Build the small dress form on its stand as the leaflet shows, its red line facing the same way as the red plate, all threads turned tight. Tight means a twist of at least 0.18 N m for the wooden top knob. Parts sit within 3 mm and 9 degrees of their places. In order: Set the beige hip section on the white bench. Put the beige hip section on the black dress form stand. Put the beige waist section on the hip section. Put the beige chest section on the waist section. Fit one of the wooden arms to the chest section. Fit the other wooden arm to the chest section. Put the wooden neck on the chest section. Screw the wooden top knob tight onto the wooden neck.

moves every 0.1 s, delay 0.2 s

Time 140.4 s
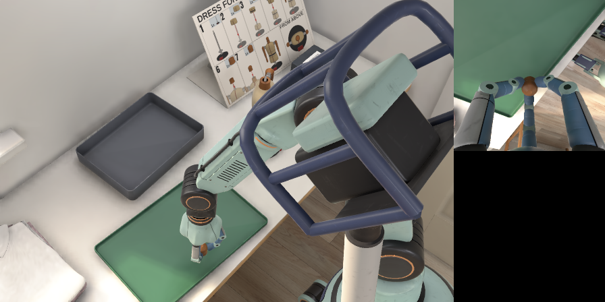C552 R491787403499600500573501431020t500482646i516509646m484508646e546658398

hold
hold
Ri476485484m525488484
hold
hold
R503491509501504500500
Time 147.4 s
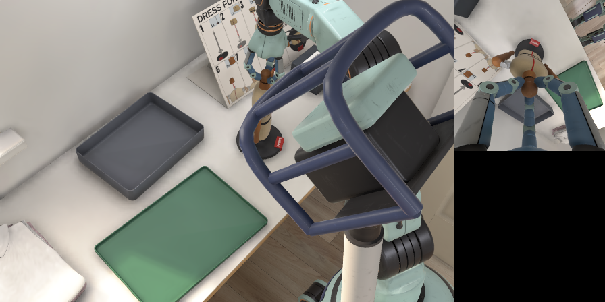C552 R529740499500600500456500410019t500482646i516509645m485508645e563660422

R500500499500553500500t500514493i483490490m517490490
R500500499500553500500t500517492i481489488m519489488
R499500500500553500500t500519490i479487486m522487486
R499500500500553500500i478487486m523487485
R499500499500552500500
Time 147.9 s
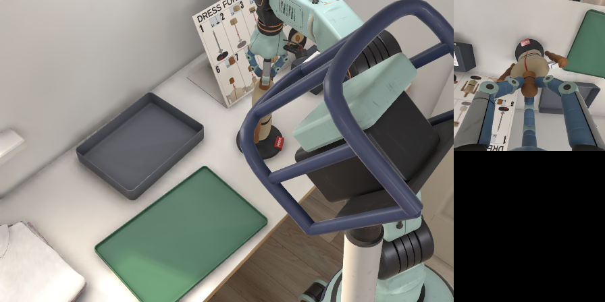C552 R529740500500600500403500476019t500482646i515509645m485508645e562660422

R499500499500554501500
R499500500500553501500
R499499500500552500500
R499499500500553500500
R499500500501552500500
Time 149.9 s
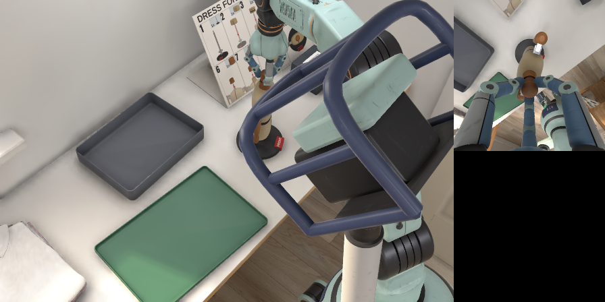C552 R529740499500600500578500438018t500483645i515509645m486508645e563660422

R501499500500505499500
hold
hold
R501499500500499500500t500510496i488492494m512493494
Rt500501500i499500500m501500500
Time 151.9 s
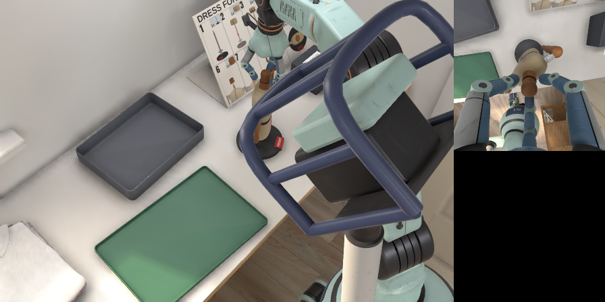C552 R529740500500600500595500532039t500472646i524514647m476514647e563660421

R500500500500446500500
R500500500499446500500
R500500500499445500500
R500500500500446500500
R500500500500446500500
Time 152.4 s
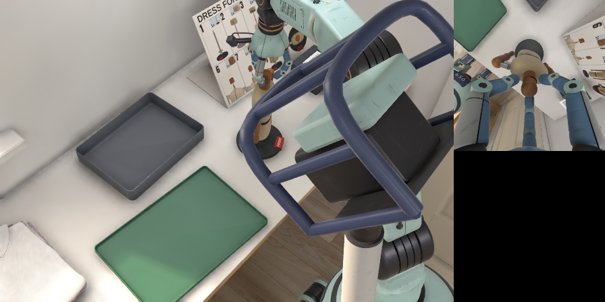C552 R529739499499600500521500598039t500472646i524514647m476514647e563660422

R500500500500446499500
R500500500500447500500
R500500500500447500500
R500500500500446500500
R500500500500446500500
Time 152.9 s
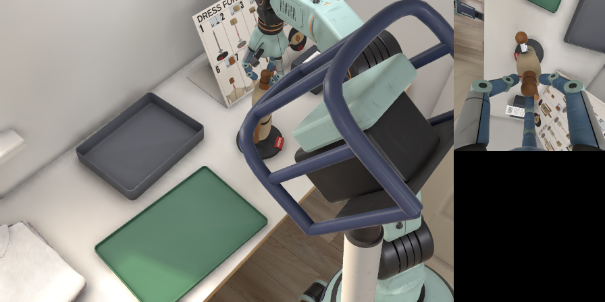C552 R529739499500600500421500561039t500472646i524514647m476514647e563660422

R500500500500446500500
R500500500500447499500
R500500500500447499500
R500500500500446500500
R500500500500446500500
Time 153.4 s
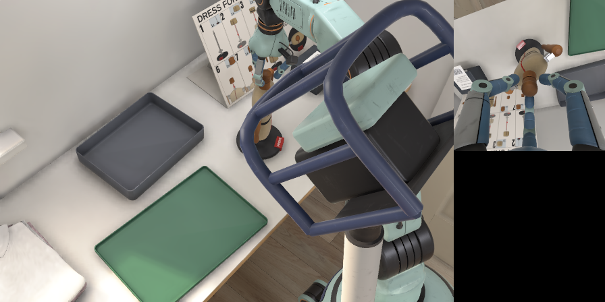C552 R529739500500600500407500463039t500472646i524514647m476514647e563660422

R500500500500447500500
R500500500500447500500
R500500500500446500500
R500500500500446500500
R500500500500459500500
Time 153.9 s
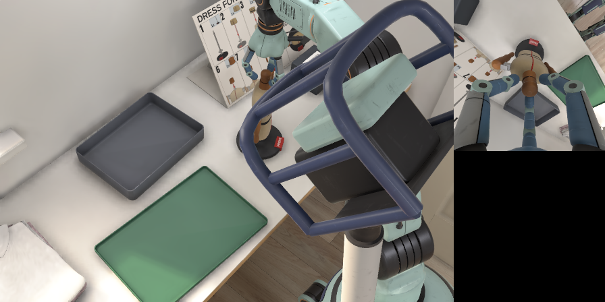C552 R529739500500600500473500404039t500472646i524514647m476514647e563660422

R500500500500482500500
R500500500500495500500
hold
hold
Rt500511501i489494500m511494500
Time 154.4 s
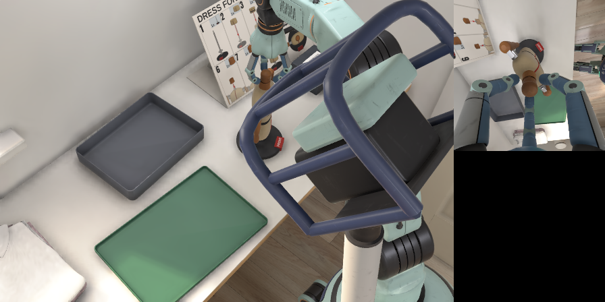C552 R529739500500600500511500401039t500472646i524514647m476514647e563660422

hold
Rt500508500i496498499m504497499
Rt500505497i492495496m508495496
Rt500511493i483490490m517490490
Rt500517490i476486485m525486484
R500499500500512500500t500519490i474485483m526485483
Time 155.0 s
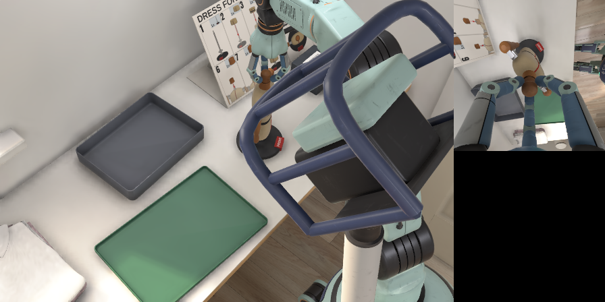C552 R529740499500600500511500401021t500482646i516509646m484509647e563660422

R500499500500534500500
R500500501501549500500
R500500501501553500500t500519490
R500500500500554500500m524484483
R500501501500553500500
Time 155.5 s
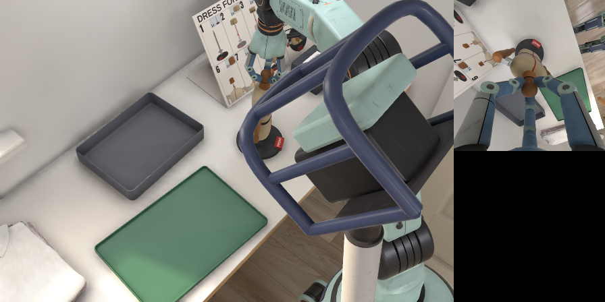C552 R529740499500600500448500414019t500483646i515508646m486510646e563660422

R500501501500554500500
R500501500500553500500
R500501500500554500500
R500500500500553500500
R500500500500553500500
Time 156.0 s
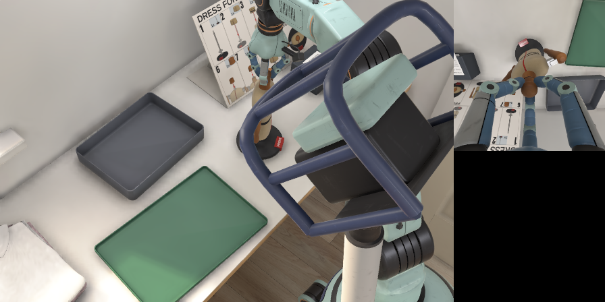C552 R529740499500600500401500490018t500483646i515508646m486510646e563660422

R500501500500554500500
R500500500500553500500i474487483m523484484
R500500500500555500500
R500500500500553500500
R500500500500554500500
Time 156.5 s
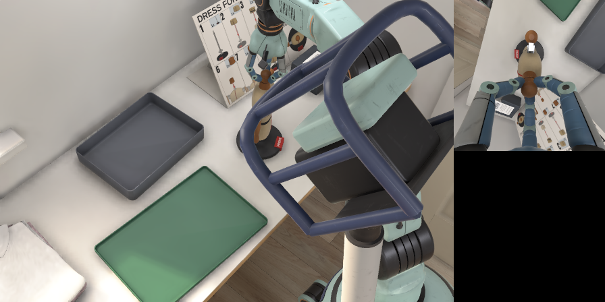C552 R529740499500600500448500585018t500483646i515508646m485509646e563660422

R500500500500554501500
R500500500500555501500
R500500500500553500500
R500500500500553500500
R500500500500554500500
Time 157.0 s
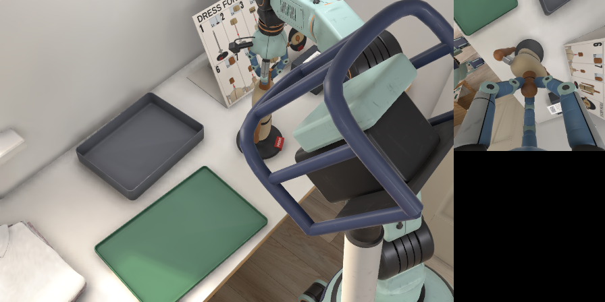C552 R529740499499600500537500593018t500483646i515509646m485509646e563660422

R500500500500554500500
R500500500500555500500
R500500500501554500500
R500500500501553500500
R500500500500553500500
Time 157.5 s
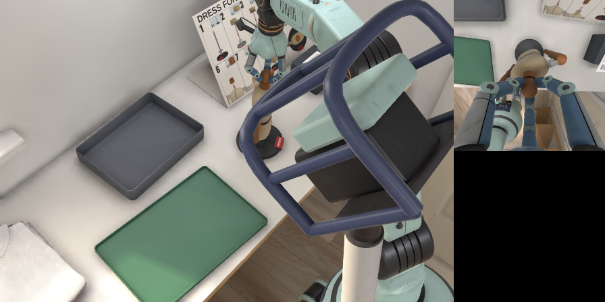C552 R529740499500600500599500515018t500483646i514509646m485509646e563660422

R500500501500554500500
R500500501500554500500
R500500500500541500500i476485483m524483483
R500500500500519500500
hold
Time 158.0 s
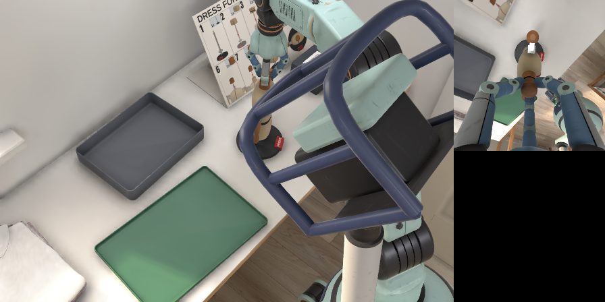C552 R529740499500600500567500426018t500483646i514509646m485509646e563660422

hold
R500500501t500514493i481489489m518487489
Rt500505498i493496497m507495497
Rt500499500i501500500m499500500
Rt500497500i503501500m498501500
Rt500495500i504502500m496502500
Rt500491500i508504500m493504500
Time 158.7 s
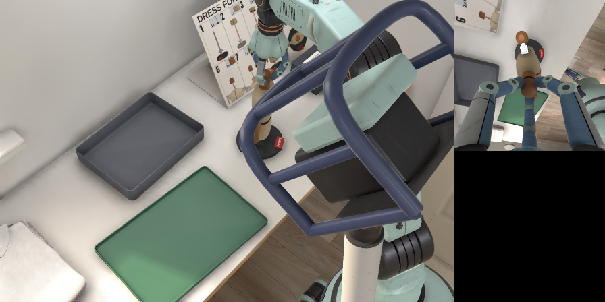C552 R529740499500600500560500420022t500481646i516509647m483510647e563660422

Rt500494500i507504500m492504499
Ri504503500m496502500
R500500500500497500500
R500499500500478500500
R500499499500457500500t500499501
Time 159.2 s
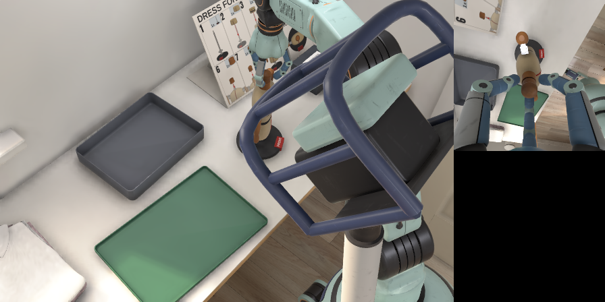C552 R529740500500600500560500420039t500473646i523514646m476514646e563660422

R500499499500447500500
R500499500500446500500
R500500500500447500500
R500500500500447500500
R500500500500446500500
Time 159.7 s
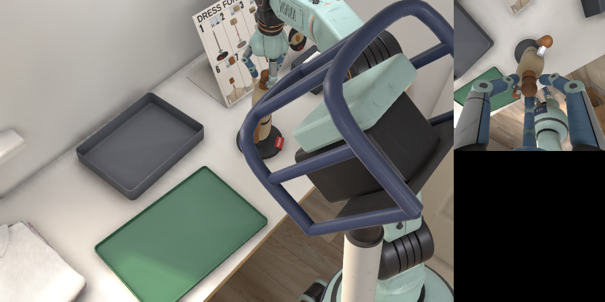C552 R529740499500600500600500491039t500472647i523514646m476514647e563660421

R500500500500446500500
R500500500499446500500
R500500500499447500500
R500500500500446500500
R500500500500447500500
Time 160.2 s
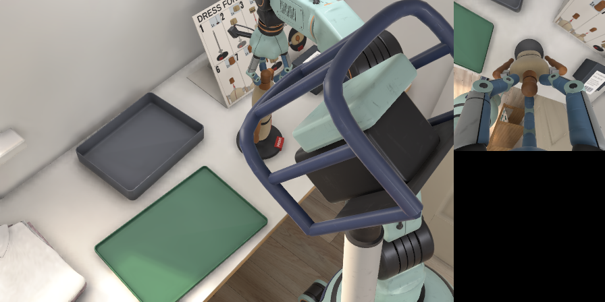C552 R529740499500600500550500587039t500472647i523514646m476514647e563660422

R500500500500445500500
R500500500500447500500
R500500500500447500500
R500500500500447500500
R500500500500446499500
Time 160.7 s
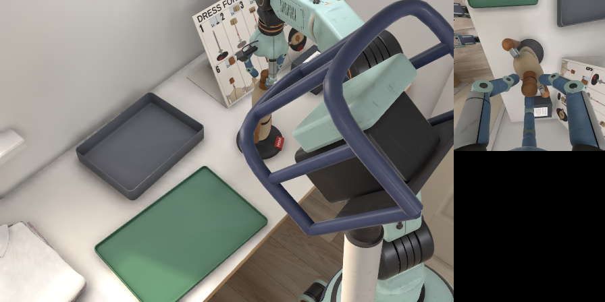C552 R529740499499600500452500588039t500472647i523514646m476514647e563659421

R500500500500446499500
R500500500500446500500
R500500500499446500500
R500500500500447500500
R500500500500446500500
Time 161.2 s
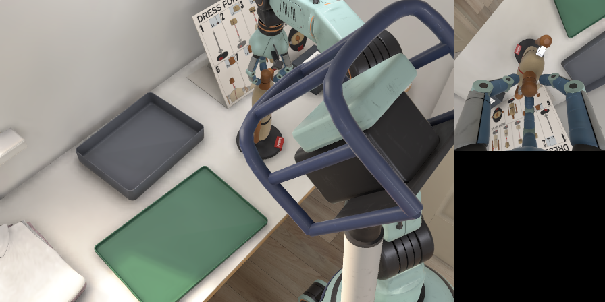C552 R529740499500600500400500504039t500472647i523514646m476514647e563660422

R500500500500446499500
R500500500500446499500
R500500500500447500500
R500500500500447500500
R500500500500447500500
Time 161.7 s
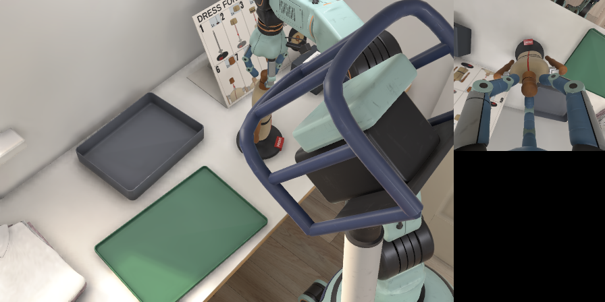C552 R529740499501600500438500422039t500472647i523514646m476514647e563660422

R500500500500450500500
R500500500500468500500
hold
hold
hold
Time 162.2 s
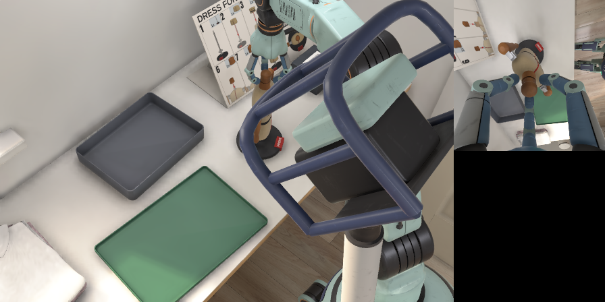C552 R529740499500600500511500401039t500472647i523514646m476514647e563660422

Rt500513500i490494500m510494500
hold
Rt500504499i498498499m503498499
Rt500506497i493495496m508496496
Rt500514492i484490490m517490490
